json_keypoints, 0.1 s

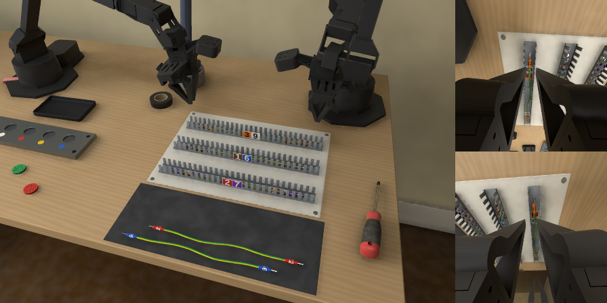R 234 77 94, 4 26 -96, -99 12 -1, 15. L 263 378 94, -1 -8 -100, 99 -12 0, 13. Camera 941 306 566, -74 -15 -66, -18 98 -2
{"right": {"points": [228.8, 45.9, 209.8, 251.0, 75.5, 94.3, 216.5, 79.5, 93.9]}, "left": {"points": [264.1, 387.5, 213.4, 279.4, 375.9, 93.8, 246.8, 380.0, 93.7]}}

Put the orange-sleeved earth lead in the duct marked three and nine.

{"right": {"points": [229.9, 26.5, 233.2, 260.9, 49.3, 116.4, 207.6, 55.6, 115.8]}, "left": {"points": [269.3, 419.5, 234.4, 292.9, 400.8, 115.4, 241.5, 407.1, 115.4]}}
